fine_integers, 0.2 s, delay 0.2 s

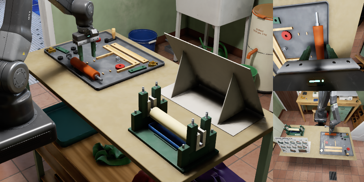R 483 175 101, 0 0 -100, -100 -3 0, 54. Base. Camera -288 -1275 890, 50 70 -51, 81 -59 -1
48333,17519,10136,22543,-21842,51,5447,0,0,0

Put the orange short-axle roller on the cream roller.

47867,20673,7928,22583,-21881,-42,5447,-1,15,2
